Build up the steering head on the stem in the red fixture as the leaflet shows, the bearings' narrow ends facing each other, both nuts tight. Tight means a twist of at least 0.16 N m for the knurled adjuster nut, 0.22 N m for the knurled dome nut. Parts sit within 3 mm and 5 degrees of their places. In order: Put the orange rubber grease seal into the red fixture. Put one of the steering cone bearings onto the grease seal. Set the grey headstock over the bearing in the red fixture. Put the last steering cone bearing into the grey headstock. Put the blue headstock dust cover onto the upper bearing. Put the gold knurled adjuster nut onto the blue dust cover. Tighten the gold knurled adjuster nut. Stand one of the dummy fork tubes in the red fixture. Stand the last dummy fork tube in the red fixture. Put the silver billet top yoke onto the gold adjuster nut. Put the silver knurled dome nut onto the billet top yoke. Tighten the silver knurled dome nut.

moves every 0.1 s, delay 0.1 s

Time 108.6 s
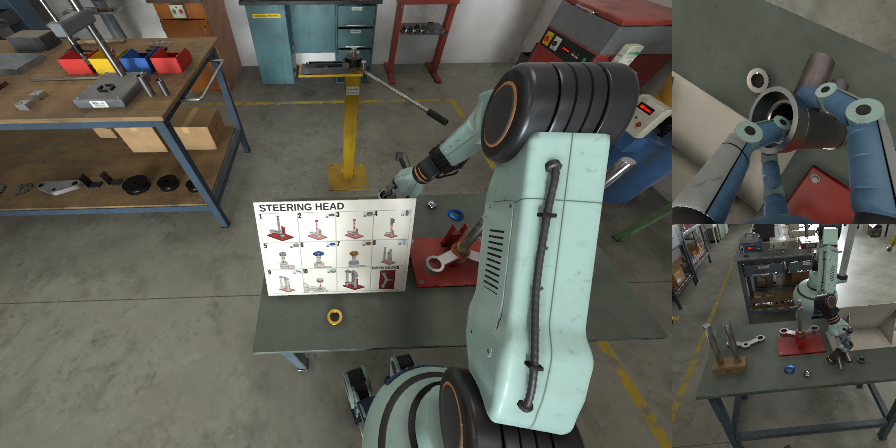C554 R544653388456587521589546498033t500515632i529505644m472496641e557538314

Ri461489477
R501497500
hold
Rm537500482
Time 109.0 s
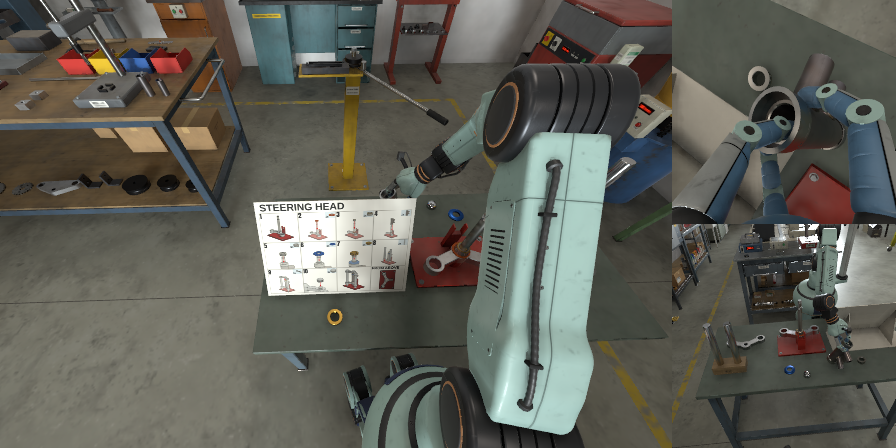C554 R544653388455587520589546499033t500515632i529506645m473495641e557538314

R502497499500499500500t500502498
R505495499499496502500
R510494499498494506500
R515493500497493510500
